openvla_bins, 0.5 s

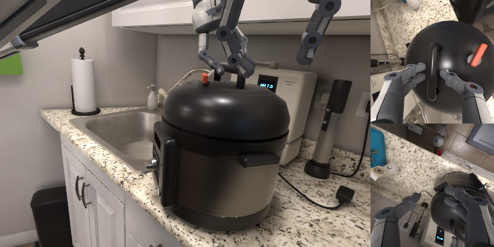R 110 -82 272, 25 87 42, -92 7 39, 48, tips 0 -33 145, 12 32 147, -12 32 146. L 101 -135 513, 36 92 15, -90 38 -20, 27, tips 0 24 145, 12 -21 147, -12 -21 147. Camera 1286, 7 -95 -31

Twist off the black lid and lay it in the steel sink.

128 128 128 128 128 128 97 128 128 128 128 128 128 128 128 128 129 131 128 128 128 128 16 128 123 128 128 133 128 128 135 128
